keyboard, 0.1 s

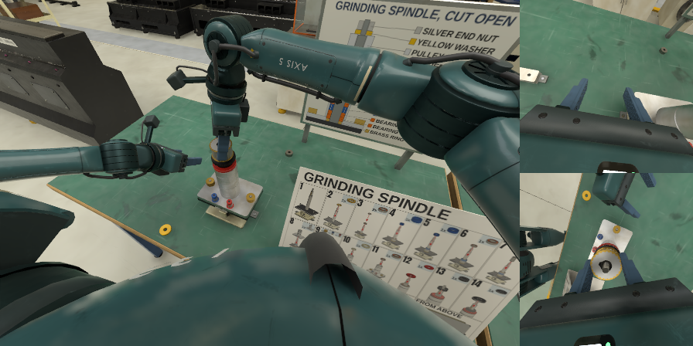R -87 308 336, -20 98 -4, -19 0 98, 47. L -217 431 425, 32 67 67, 90 0 -43, 65. Base. Head 15 50. Camera 568, 0 77 64, 100 0 0

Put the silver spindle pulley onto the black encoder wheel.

R> f1 x10
